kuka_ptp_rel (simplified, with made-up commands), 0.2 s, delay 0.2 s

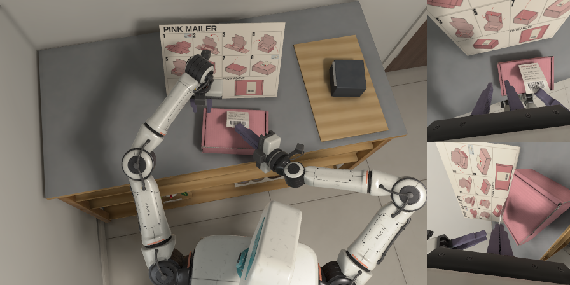R joints 122 31 -114 124 -146 37 21, 507 60 156, 66 64 -39, -50 -2 -87, 0. L joints 117 21 -95 54 -72 109 -142, 557 190 187, 0 0 -100, 5 -100 0, 34. Torso joints 204. Base. Camera 37 111 1373, 32 2 -95, 8 -100 0

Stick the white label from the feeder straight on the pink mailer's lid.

R: PTP_REL {A1 -2.06, A2 0.13, A3 0.27, A4 1.08, A5 -2.37, A6 1.58, A7 0.78}
R: GRIP(0.0)
L: PTP_REL {A1 -1.15, A2 -6.24, A3 0.16, A4 -5.83, A5 -0.35, A6 -0.59, A7 0.31}
